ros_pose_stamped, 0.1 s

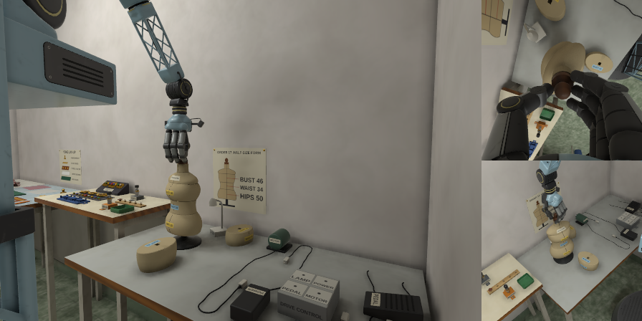R 700 9 364, 0 0 -100, -100 -4 0, 32, tips 0 -28 175, 30 24 177, 0 28 178, -30 21 176. Camera -273 -475 415, 97 23 -6, 23 -97 0
pose: {position: {x: 0.7005, y: 0.0091, z: 0.3642}, orientation: {x: 0.722, y: -0.692, z: -0.001, w: 0.000}}
gripper: {position: 0.0323}
thumb: {thumb_x: 0.0000, thumb_y: -0.0277, thumb_z: 0.1754}
index: {index_x: 0.0303, index_y: 0.0237, index_z: 0.1772}
middle: {middle_x: 0.0000, middle_y: 0.0280, middle_z: 0.1783}
ring: {ring_x: -0.0303, ring_y: 0.0213, ring_z: 0.1764}

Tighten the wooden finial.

pose: {position: {x: 0.6990, y: 0.0069, z: 0.3631}, orientation: {x: 0.716, y: -0.699, z: -0.003, w: 0.004}}
gripper: {position: 0.0318}
thumb: {thumb_x: 0.0000, thumb_y: -0.0287, thumb_z: 0.1754}
index: {index_x: 0.0303, index_y: 0.0247, index_z: 0.1772}
middle: {middle_x: 0.0000, middle_y: 0.0290, middle_z: 0.1784}
ring: {ring_x: -0.0303, ring_y: 0.0216, ring_z: 0.1763}
